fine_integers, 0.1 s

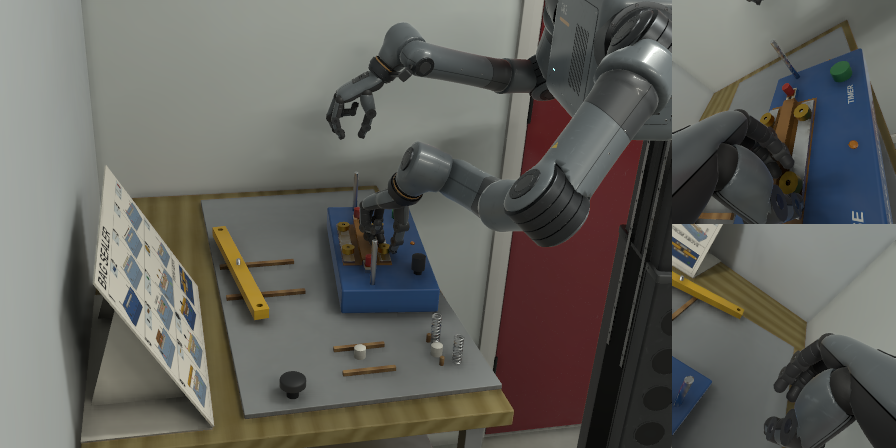R 480 -330 209, 0 -1 -100, 100 0 0, 27, tips 17 25 123, 25 68 124, 6 69 124, -13 40 66. L 424 -28 94, -1 1 -100, -62 79 2, 27, tips 17 -25 123, 25 -68 124, 6 -68 124, -13 -40 66. Base. Camera 591 1430 840, -4 -90 -44, -100 3 3
47955,-32982,20876,22218,22114,-21,2688,1729,2519,12303,2549,6849,12432,560,6864,12423,-1311,4023,6622,42426,-2812,9415,10204,-29639,-220,2677,1705,-2502,12327,2547,-6835,12426,560,-6824,12399,-1310,-4013,6630,0,0,0

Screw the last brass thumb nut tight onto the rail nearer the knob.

47939,-33038,20864,22218,22109,-15,2694,1717,2497,12304,2520,6945,12435,560,6882,12430,-1326,4021,6633,42447,-2830,9403,16759,-26563,-65,2695,1711,-2553,12332,2538,-6829,12423,560,-6829,12396,-1330,-4011,6641,1,0,0
